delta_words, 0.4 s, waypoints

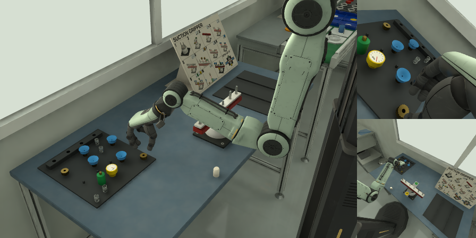R -135 839 1038, 0 100 0, -93 0 38, 33, tips 19 30 149, 31 82 150, 8 82 150, -13 49 80. Base. Camera 916, 0 57 82, 100 1 0

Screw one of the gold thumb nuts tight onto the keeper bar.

R right 2 down 36 close 1t500501500i500499500m500500500r500500500 B500500500
